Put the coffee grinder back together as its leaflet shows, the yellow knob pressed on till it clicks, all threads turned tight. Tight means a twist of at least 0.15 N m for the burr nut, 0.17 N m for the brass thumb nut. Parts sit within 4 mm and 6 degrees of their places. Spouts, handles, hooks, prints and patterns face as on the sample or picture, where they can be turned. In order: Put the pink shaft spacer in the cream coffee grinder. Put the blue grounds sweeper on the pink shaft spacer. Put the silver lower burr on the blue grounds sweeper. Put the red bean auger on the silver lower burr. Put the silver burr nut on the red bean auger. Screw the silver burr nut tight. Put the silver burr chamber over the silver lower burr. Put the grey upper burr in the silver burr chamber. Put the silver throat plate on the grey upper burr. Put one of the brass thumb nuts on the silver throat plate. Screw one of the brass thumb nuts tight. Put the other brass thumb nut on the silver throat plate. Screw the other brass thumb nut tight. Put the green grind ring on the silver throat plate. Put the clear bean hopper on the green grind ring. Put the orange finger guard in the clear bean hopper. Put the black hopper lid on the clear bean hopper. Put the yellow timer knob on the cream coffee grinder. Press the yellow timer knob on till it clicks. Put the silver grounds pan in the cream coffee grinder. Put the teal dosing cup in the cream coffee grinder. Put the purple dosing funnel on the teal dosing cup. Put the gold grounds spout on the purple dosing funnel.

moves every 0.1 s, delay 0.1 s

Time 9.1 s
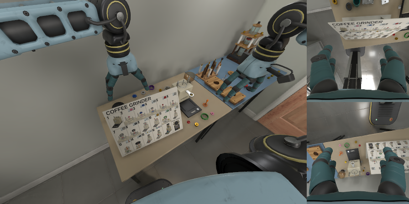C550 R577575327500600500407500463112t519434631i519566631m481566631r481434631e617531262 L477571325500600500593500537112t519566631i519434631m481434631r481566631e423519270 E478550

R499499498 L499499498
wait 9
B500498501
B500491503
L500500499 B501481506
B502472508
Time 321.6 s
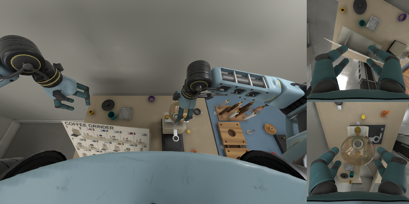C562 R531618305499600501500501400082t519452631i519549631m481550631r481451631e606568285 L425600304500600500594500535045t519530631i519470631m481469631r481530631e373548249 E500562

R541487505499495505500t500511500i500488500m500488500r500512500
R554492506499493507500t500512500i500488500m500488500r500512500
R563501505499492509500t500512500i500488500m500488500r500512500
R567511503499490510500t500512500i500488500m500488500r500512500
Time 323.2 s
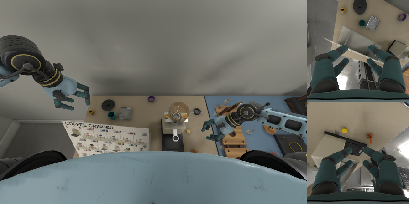C562 R571653283460590483540500408024t519480631i519520631m481520631r481480631e627554244 L425600304500600500594500535045t519530631i519470631m481469631r481530631e372548249 E500562

R475535448497492507500
R475530453497493506500
R480522463497495505500
R485515474
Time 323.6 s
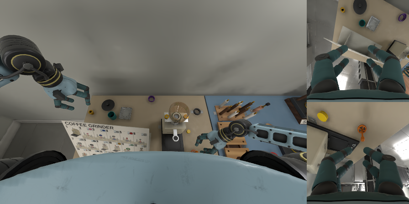C562 R563664267455586476548500412024t519480631i519520631m481520631r481480631e626559246 L425600304500600500594500535045t519530631i519470631m481469631r481530631e372548249 E500562

R491509485499498502500
hold
hold
hold
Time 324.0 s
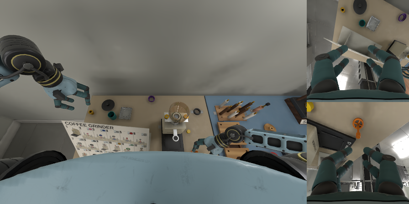C562 R560667262454585474550500413024t519480631i519520631m481520631r481480631e625562247 L425600304500600500594500535045t519530631i519470631m481469631r481530631e372548249 E500562

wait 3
R500503499
R500507499
R499514498
R499519498e496512509
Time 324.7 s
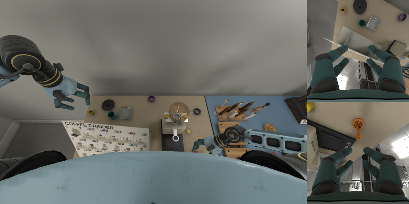C562 R560668262454585474550500413024t519480631i519520631m481520631r481480631e625563247 L425600304500600500594500535045t519530631i519470631m481469631r481530631e372548249 E500562

R500522498
R500521499
R500519499
R500515499
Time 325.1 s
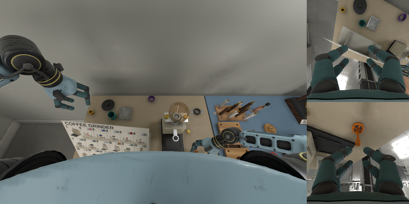C562 R560675262454585474550500413024t519480631i519520631m481520631r481480631e624567249 L425600304500600500594500535045t519530631i519470631m481469631r481530631e372548249 E500562

R500511499
R500507499
hold
hold
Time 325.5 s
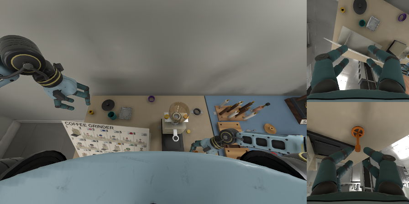C562 R560678262454585474550500413024t519480631i519520631m481520631r481480631e623570251 L425600304500600500594500535045t519530631i519470631m481469631r481530631e372548249 E500562

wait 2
Rt500505500i500495500m500495500r500505500
hold
Rt500505500i500495500m500495500r500505500
Rt500505500i500495500m500495500r500505500
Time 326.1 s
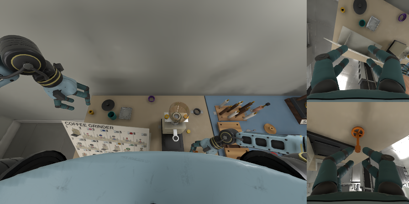C562 R560678262454585474550500413018t519484631i519517631m481517631r481483631e623570251 L425600304500600500594500535045t519530631i519470631m481469631r481530631e372548249 E500562

Rt500505500i500495500m500495500r500505500
Rt500505500i500495500m500495500r500505500
Rt500499500i500499500m500495500r500505500
Rt500499500i500500499m500495500r500505500
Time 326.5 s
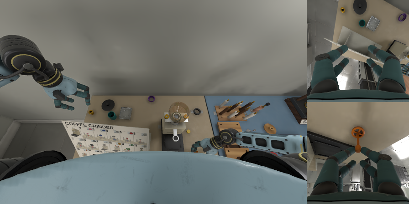C562 R560678262454585474550500413010t519488631i519514632m481511631r481488631e623570251 L425600304500600500594500535045t519530631i519470631m481469631r481530631e372548249 E500562

Rm500495500r500505500
Rt500502499i500497499m500499499r500501499
Rt500506498i500491497m500495497r500505497
Ri500490497m500494497r500506497
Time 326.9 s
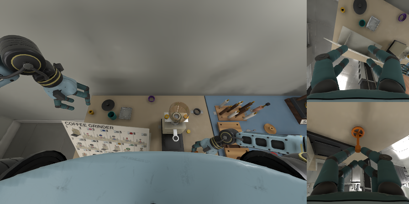C562 R560678262454585474550500413011t519487631i519514631m481507631r481493631e623570251 L425600304500600500594500535045t519530631i519470631m481469631r481530631e372548249 E500562

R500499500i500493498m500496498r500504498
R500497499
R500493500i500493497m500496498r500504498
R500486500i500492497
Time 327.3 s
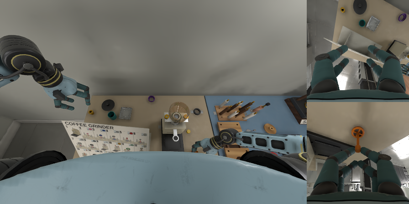C562 R560678262454585474550500413008t519488631i519513631m481506630r481493630e623570251 L425600304500600500594500535045t519530631i519470631m481469631r481530631e372548249 E500562

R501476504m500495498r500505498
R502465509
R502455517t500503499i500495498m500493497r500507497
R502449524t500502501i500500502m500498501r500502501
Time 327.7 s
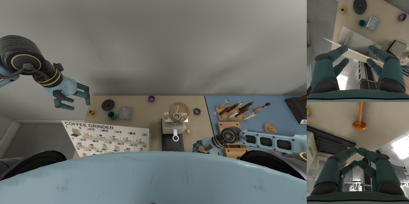C562 R560672263454585474550500413000t519492630i519506629m481506630r481494630e624566249 L425600304500600500594500535045t519530631i519470631m481469631r481530631e372548249 E500562

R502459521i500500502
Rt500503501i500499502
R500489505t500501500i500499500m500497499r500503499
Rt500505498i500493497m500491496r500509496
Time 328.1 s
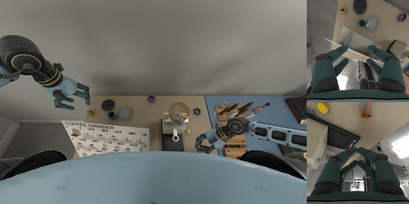C562 R561659269454585474550500413000t519493631i519507631m481507632r481493632e626559246 L425600304500600500594500535045t519530631i519470631m481469631r481530631e372548249 E500562

Ri500494497m500492497r500508497
Rt500504498i500495498r500507497
R501501499t500503499m500494498r500506498
R504504500t500498499i500501499m500500498r500500498
R510510501t500491500i500509500m500509499r500492499
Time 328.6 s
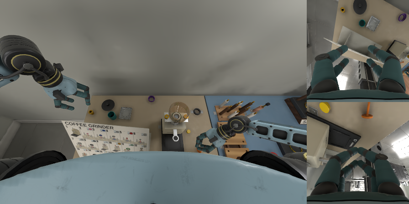C562 R561659270454585474550500413000t519494631i519506631m481506632r481494632e626559246 L425600304500600500594500535045t519530631i519470631m481469631r481530631e372548249 E500562

R519518502499501501500t500488500i500512500m500513499r500487499
R528527504499502502500m500511500r500489500
R537536505499503502500
R542540506499503502500
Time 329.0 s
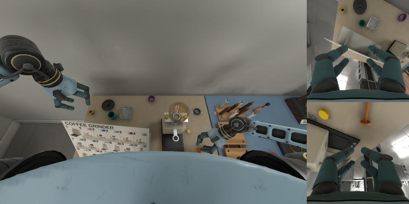C562 R566663271453584473549500413017t519483631i519516631m481516631r481484631e626560247 L425600304500600500594500535045t519530631i519470631m481469631r481530631e373548249 E500562

R543540507499503502500
R538536506499502502500
R529528505
R520519503
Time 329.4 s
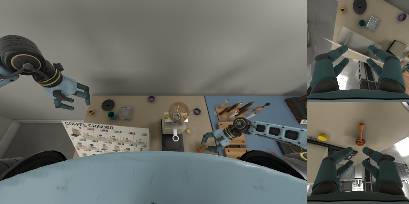C562 R579676273449582473547500412021t519481631i519519631m481519631r481481631e623568250 L425600304500600500594500535045t519530631i519470631m481469631r481530631e372548249 E500562

R511511502501501500500
hold
hold
R500500499
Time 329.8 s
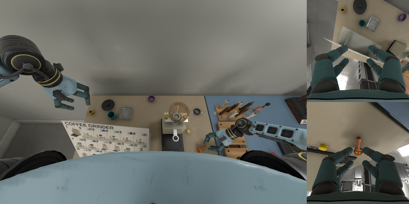C562 R583680274449582474546500411021t519481631i519519631m481519631r481481631e623569251 L425600304500600500594500535045t519530631i519470631m481469631r481530631e372548249 E500562

hold
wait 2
R499502498
R498505497
R496510496499499500500
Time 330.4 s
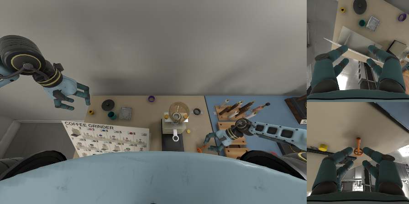C562 R583680274449582474546501411021t519481631i519519631m481519631r481481631e623569251 L425600304500600500594500535045t519530631i519470631m481469631r481530631e372548249 E500562

R495514495
R494516495
R493517495
R493515495
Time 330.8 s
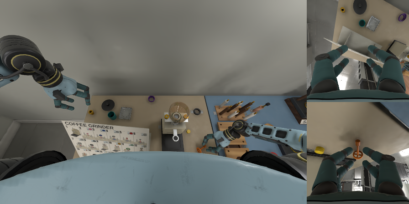C562 R582685273449582473547500412021t519481631i519519631m481519631r481481631e622572252 L425600304500600500594500535045t519530631i519470631m481469631r481530631e372548249 E500562

R493514495
R495511496
R496509497
R497506498
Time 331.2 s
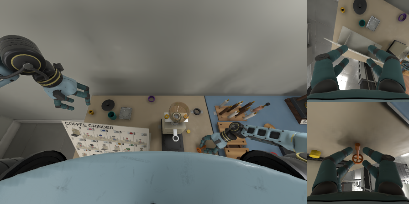C562 R580689271449582473547500412021t519481631i519519631m481519631r481481631e620577253 L425600304500600500594500535045t519530631i519470631m481469631r481530631e372548249 E500562

R498504498
hold
hold
hold
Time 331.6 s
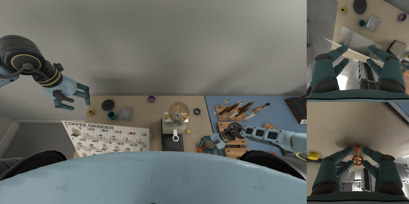C562 R579690271449582473547500412021t519481631i519519631m481519631r481481631e619577253 L425600304500600500594500535045t519530631i519470631m481469631r481530631e372548249 E500562

Rt500505500i500496500m500495500r500504500
hold
Rt500505500i500496500r500504500
Rt500505500i500496500m500495500r500504500
Rt500505500i500496500m500495500r500504500
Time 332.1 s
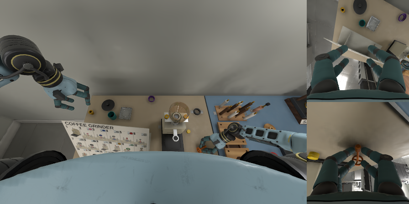C562 R579690271449582473547500412012t519486631i519515631m481514631r481485631e619577253 L425600304500600500594500535045t519530631i519470631m481469631r481530631e372548249 E500562

Rt500501500i500498500r500504500
Rt500499500i500501500m500495500r500504500
Rm500495500r500504500
Rm500495500r500504500
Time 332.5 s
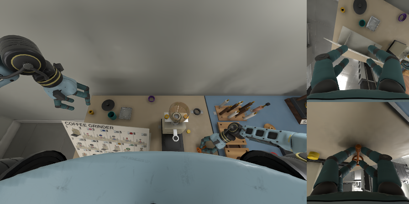C562 R579690271449582473547500412011t519487631i519515631m481509631r481489631e619577253 L425600304500600500594500535045t519530631i519470631m481469631r481530631e372548249 E500562

Rm500496500r500504500
Ri500499500r500504500
Rt500502499i500496499m500497499r500502499
Rt500504499i500494498m500495498r500504498
Rm500495497
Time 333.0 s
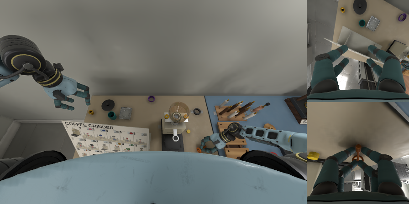C562 R579690271449582473547500412011t519488631i519515631m481506632r481492631e619577253 L425600304500600500594500535045t519530631i519470631m481469631r481530631e372548249 E500562

hold
Rr500504498e500502495
Re500506488
Re499509482
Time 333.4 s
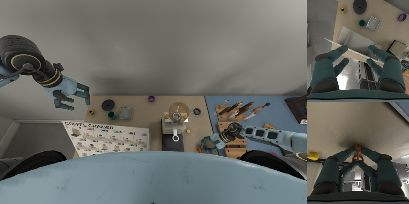C562 R579690271449582473547500412009t519488631i519514631m481505631r481493631e619577253 L425600304500600500594500535045t519530631i519470631m481469631r481530631e372548249 E500562

Re498511479
Re496514477
Re495514476
Re494515474
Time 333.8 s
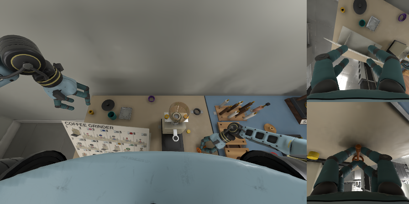C562 R579690271449581473547500412009t519489631i519514631m481505631r481493631e619580248 L425600304500600500594500535045t519530631i519470631m481469631r481530631e372548249 E500562

Re492517473
Re489519472
R501500500501500499500t500504498i500494498m500495498r500505498e485521471
Re481524470
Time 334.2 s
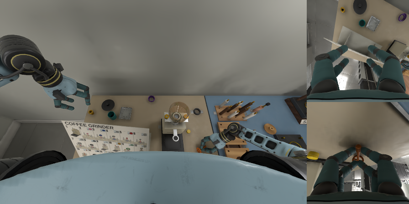C562 R579690271449581472547500412009t519489631i519514631m481505631r481493631e617585240 L425600304500600500594500535045t519530631i519470631m481469631r481530631e372548249 E500562

Rm500494498e476526469
Ri500493497m500493497r500506497e472529470
Rt500505499i500491497m500492497r500507497e467530472
R502499498t500505498e473523479
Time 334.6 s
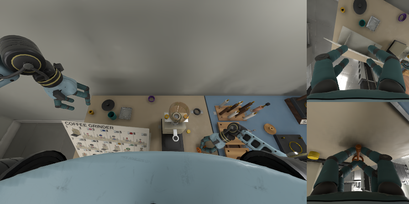C562 R579690271449582473547500412009t519489631i519514631m481505631r481493631e610593230 L425600304500600500594500535045t519530631i519470631m481469631r481530631e372548249 E500562

R502497498i500492497e483513487
R502492500
R503487501
R505481502500498500500
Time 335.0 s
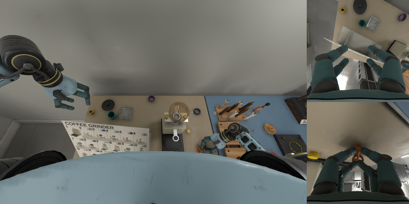C562 R579690271449582473547500412008t519489631i519513631m481505631r481493630e604599225 L425600305500600500594500535045t519530631i519470631m481469631r481530631e373548249 E500562

R507477502500496500500
R508477499500488500500
R507479496500479500500
R504485491500467500500
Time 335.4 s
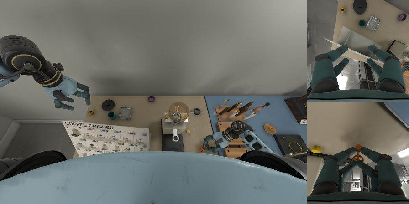C562 R581684272451582471551500414008t519489631i519513631m481505631r481493630e607595224 L425601305500600500594500535045t519530631i519470631m481469631r481530631e372548249 E500562

R501490487501458499500e508496516
R498493487504452497500
R497494489509450495500
R497495495517453493500
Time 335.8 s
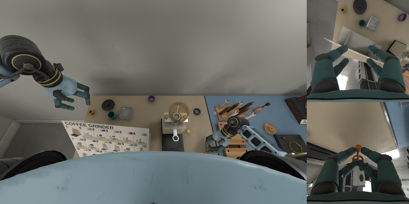C562 R582680268466583456580500439008t519489631i519513631m481505631r481493630e610593228 L425600305500600500594500535045t519530631i519470631m481469631r481530631e372548249 E500562

R497495501525458492500
R497496509535467492500e517470484
R496496516542475493500e517465476
R496496520545483495500e513467471
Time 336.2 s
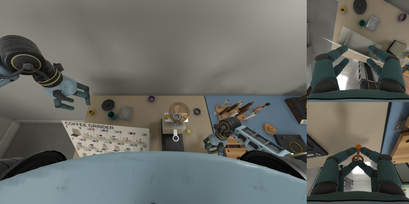C562 R582679268494594466598500482008t519489631i519513631m481505631r481493630e614587228 L425600304500600500594500535045t519530631i519470631m481469631r481530631e373548249 E500562

R495496521545489497500e504475465
R493497521542493500500e476498439
R495497518535496501500e435523414
R501498511527499500500e409534410
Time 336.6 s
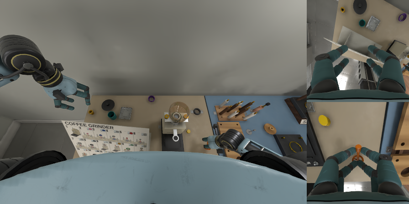C562 R581678276500599512600500498008t519489631i519513631m481505631r481493630e616580217 L425600305500600500594500535045t519530631i519470631m481469631r481530631e372548249 E500562

R507500505521501498500e407530428
R508501501517502497500e424519452
R505503502516501498500e446510470
R503503505516501499500e462505481
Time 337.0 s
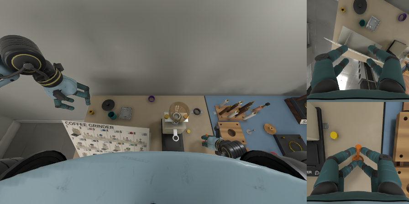C562 R581678281499593537600501501008t519489631i519513631m481505631r481493630e592589195 L425600305500600500594500535045t519530631i519470631m481469631r481530631e373548250 E500562

R502503508519500499500e469502486
R501503513529500500500e471503489
R500504518539500500500e482505496
R500506519543501500500e500508507
